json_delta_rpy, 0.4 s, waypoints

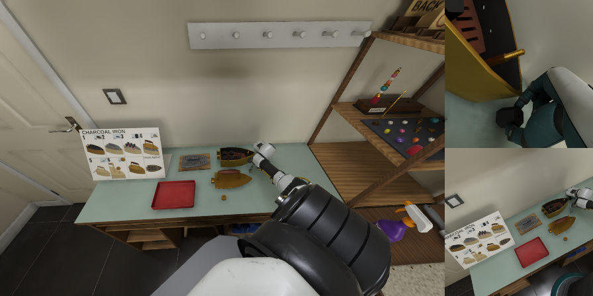R 387 -680 30, -4 -43 -90, 95 -31 10, 12, tips 14 27 124, 15 65 125, 6 45 63, -10 43 56, -22 42 51. Base. Camera 51 -59 762, 53 -46 -72, -66 -75 0

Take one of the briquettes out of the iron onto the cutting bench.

{"arm": {"position": {"x": -0.6, "y": 0.0, "z": -0.3}, "grip": 0.19, "thumb": {"thumb_x": 0.0, "thumb_y": -3.5, "thumb_z": 0.0}, "index": {"index_x": 1.0, "index_y": 3.0, "index_z": 0.0}, "middle": {"middle_x": 0.0, "middle_y": -0.5, "middle_z": 0.7}, "ring": {"ring_x": -0.3, "ring_y": -0.5, "ring_z": 0.1}, "little": {"little_x": 0.5, "little_y": -0.4, "little_z": 0.4}}, "base": {"forward": -0.4, "left": -0.5, "turn_left": 0.0}}
